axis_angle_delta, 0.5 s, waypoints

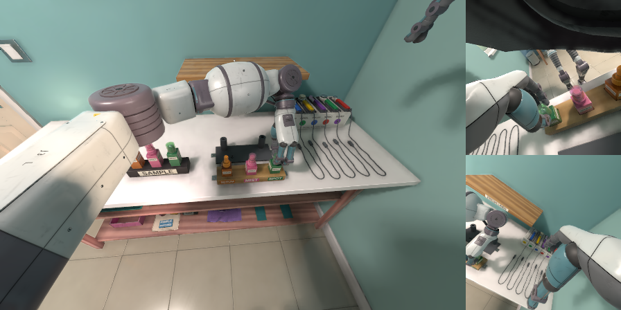R 556 -464 463, 0 0 -100, 100 0 0, 119, tips 21 -14 152, 30 130 154, 6 130 155. L 612 -211 106, 0 0 -100, 100 9 0, 22, tips 22 -36 153, 34 -77 155, 9 -79 154. Base. Head -5 45. Camera 227 -8 518, 70 -7 -71, -10 -100 0

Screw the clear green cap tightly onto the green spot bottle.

right position: 0.0 0.0 0.0; index: 0.0 0.0 0.0; middle: 0.0 0.0 0.0
left position: 0.0 0.0 0.0; rotation: -0.02 0.03 -1.00 2.1; gripper: 2.4; thumb: 0.0 0.2 0.0; index: 0.0 -0.1 0.0; middle: 0.0 -0.1 0.0
base: 0.0 0.0 0.0
